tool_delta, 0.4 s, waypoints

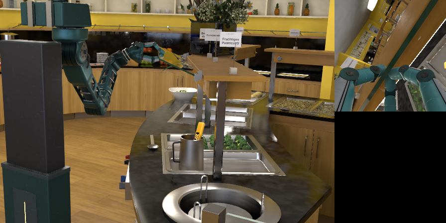R -22 164 2017, 99 11 3, -11 99 -1, 3, tips 0 -16 150, 6 3 146, -6 3 146. Camera 1568, 1 21 98, 100 -3 0

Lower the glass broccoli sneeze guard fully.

R500578505517500501497t500511495i493496496m506496496
